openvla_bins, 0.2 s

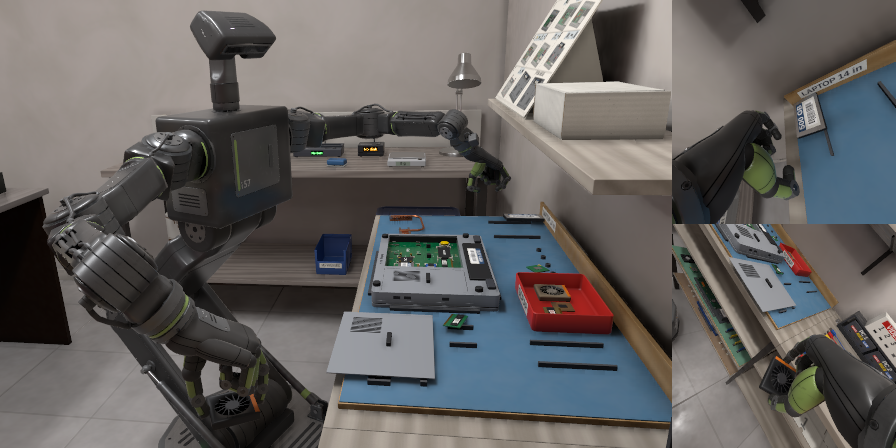R -129 218 672, 3 95 31, 94 -13 33, 34, tips 15 14 124, 15 81 125, 6 45 63, -10 42 56, -22 42 51. L 427 -87 1535, 3 95 31, -98 8 -15, 27, tips 16 -17 107, 17 -76 108, 6 -43 74, -10 -40 66, -21 -39 59. Base. Camera 485, -3 -95 -31

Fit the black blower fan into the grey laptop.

128 128 128 128 128 128 49 128 128 128 128 128 128 128 128 128 128 128 128 128 128 128 128 128 128 128 128 128 73 128 128 128 128 128 128 128 128 128 128 128 128 128 128 128 127 142 111
